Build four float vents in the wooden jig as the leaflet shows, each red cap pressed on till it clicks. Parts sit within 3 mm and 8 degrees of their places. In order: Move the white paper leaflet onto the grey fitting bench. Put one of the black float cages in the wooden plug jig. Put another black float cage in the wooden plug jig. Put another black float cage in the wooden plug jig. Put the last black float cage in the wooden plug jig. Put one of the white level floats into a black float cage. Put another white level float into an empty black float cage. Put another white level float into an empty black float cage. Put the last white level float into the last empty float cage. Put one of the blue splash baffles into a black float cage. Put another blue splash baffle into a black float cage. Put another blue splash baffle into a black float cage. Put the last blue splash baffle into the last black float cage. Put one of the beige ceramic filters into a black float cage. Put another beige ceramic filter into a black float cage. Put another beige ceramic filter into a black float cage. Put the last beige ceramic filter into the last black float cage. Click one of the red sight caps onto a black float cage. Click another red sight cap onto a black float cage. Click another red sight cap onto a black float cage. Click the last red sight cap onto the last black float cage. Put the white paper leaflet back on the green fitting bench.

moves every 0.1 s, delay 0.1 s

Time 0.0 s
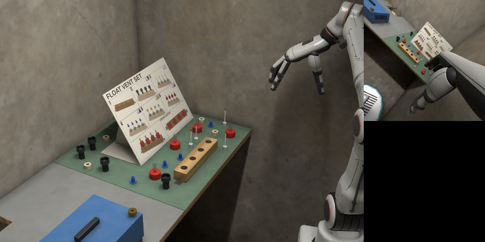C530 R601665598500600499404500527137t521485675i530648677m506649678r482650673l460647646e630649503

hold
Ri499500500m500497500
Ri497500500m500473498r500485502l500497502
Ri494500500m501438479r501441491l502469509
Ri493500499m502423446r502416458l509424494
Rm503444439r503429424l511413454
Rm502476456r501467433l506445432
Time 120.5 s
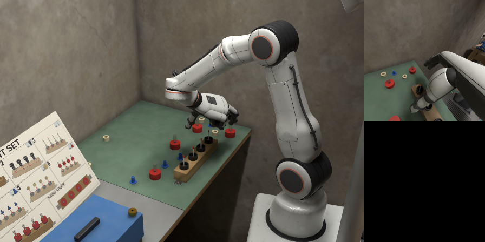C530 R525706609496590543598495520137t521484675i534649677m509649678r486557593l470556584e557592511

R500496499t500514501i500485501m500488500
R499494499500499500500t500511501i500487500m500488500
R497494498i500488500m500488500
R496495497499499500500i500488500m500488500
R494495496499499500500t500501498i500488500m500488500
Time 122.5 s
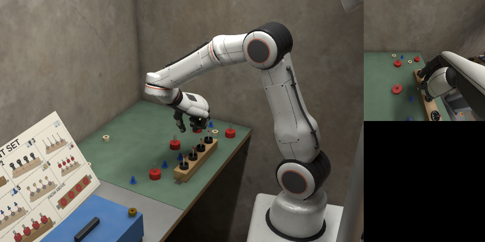C530 R504704596494596526591495540022t522542677i533585678m509586678r486557593l470556584e552593508

R489502493496496499500t500504499i500500501m500499499r499500500l500500501
R489502494496496499500t500506499i500499500m500499499r500501498l500500499
R489502493497496499500t500500501i500501500m500501500r499500500l501500500
R489503493497496499500t500500501i500500499m500500501r500500501
R489503493496496499500t500502500i500499500m500499500r500500499l500500499
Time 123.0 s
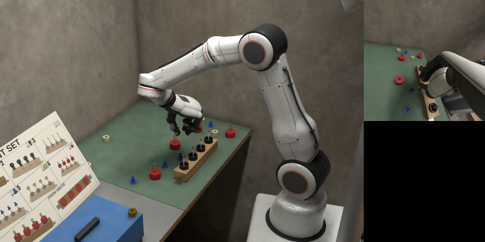C530 R498705592495598519588496547016t522548676i533585678m509584677r486557593l470556584e549594509

R489503493496496498500t500501500i500501500m500501500r500500501l500500501
R489504493497495498500t500499500
R489505493497495499500t500498501
R489505493497496499500t500499500
R489506493497496499500
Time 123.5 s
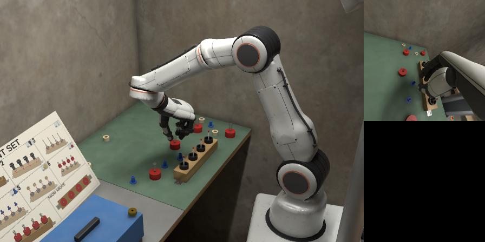C530 R492708588497599512584496554018t521547677i533586678m509586677r486557594l470556585e545596510

R489507493497496498500
R489509493497496498500
R490510493497496499500
R491510494497496499500
R492510495498497499500
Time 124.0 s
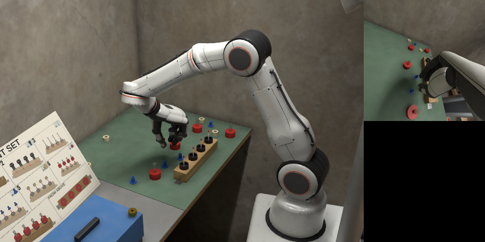C530 R485713584500600506579496561017t522547676i534586678m509586677r486557594l470556585e540599511

R494511496498497499500
R497512497498498499500
R498510499499498500500
R499509499499498500500
R500507499
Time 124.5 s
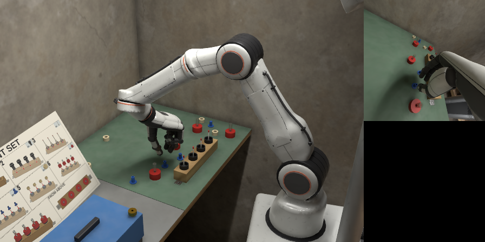C530 R482719582502600503576497565017t522547676i534586678m509586677r486557594l470556585e536602513

R500506499499499500500
R500505499
R501503500
R501501500
hold
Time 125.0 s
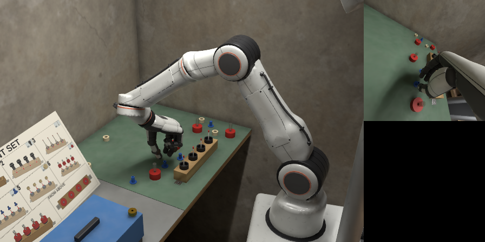C530 R482722582502600502576497565017t522547676i534586678m509586677r486557594l470556585e535603513

hold
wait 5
R502505500
R502511500501500499500
R501515500
R500515500t500502500i500499500m500498500
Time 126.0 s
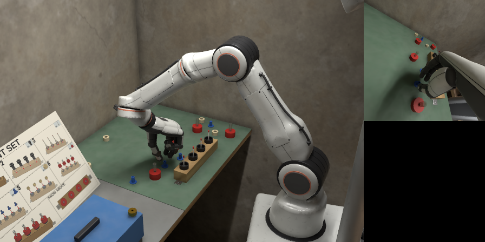C530 R482725582503600502576496565017t522547676i534586678m509586677r486557594l470556585e534604514

R501512500t500504500i500496500m500496500
R501508499t500504500
R501503499t500504500i500496500m500496500
Rt500504500i500496500m500496500
Ri500496500m500496500
